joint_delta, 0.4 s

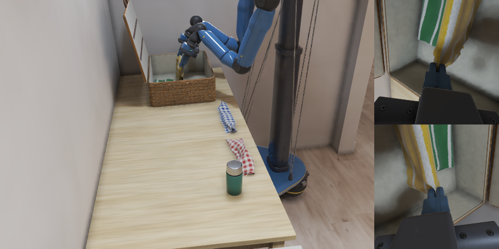R joints 14 -6 133 7 -97 -101, 461 -282 188, 50 0 -87, 87 0 50, 3. L joints -50 15 107 -23 -101 -49, 462 -102 188, 50 0 -86, -86 0 -50, 4. Torso joints 721. Base. Camera 566 1786 926, -5 -85 -52, -99 9 -6

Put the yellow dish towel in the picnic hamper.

R481548408480494513497 L541530417553524488497 B500500500
